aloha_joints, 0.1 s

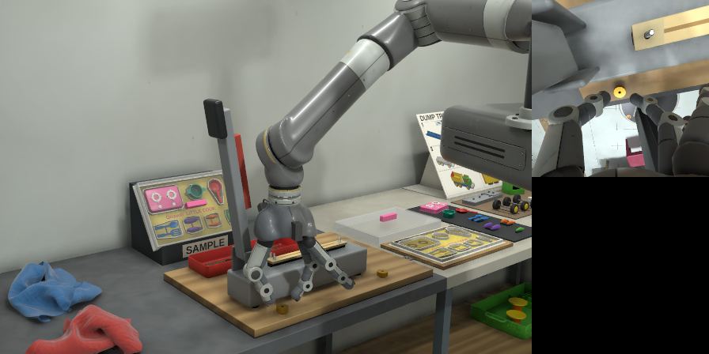R joints 0 82 55 112 102 -64 32, 370 342 62, 0 0 -100, 10 -99 0, 33, tips 0 -29 176, 30 125 157, 0 27 178, -30 122 159. Torso joints 952. Camera -691 689 543, 93 -27 -23, -28 -96 1
[-0.004, 1.424, 0.954, 1.949, 1.779, -1.110, 0.563, 0.21, 0.000, -0.029, 0.176, 0.030, 0.125, 0.157, 0.000, 0.027, 0.178, -0.030, 0.122, 0.159, 0.952]

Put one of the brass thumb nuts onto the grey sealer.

[-0.005, 1.458, 0.944, 1.930, 1.748, -1.110, 0.566, 0.22, 0.000, -0.029, 0.175, 0.030, 0.125, 0.156, 0.000, 0.027, 0.178, -0.030, 0.126, 0.156, 0.951]
